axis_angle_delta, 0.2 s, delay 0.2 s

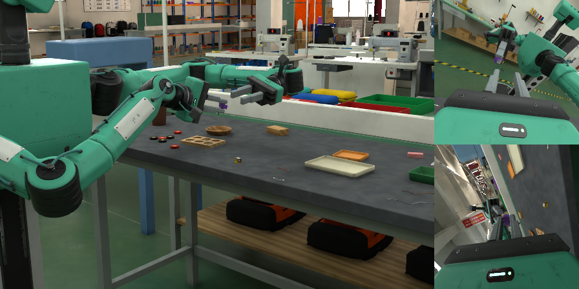R 419 384 200, 16 95 -27, -21 -23 -95, 16. L 406 479 210, -18 -98 -13, -95 13 30, 33. Camera 1403 -721 458, -65 72 -24, 74 67 -1

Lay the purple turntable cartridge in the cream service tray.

right position: 0.0 0.2 0.0; rotation: 0.16 0.94 -0.29 18.8; gripper: 0.0
left position: 1.6 -0.3 -1.8; rotation: -0.44 -0.90 -0.03 40.4
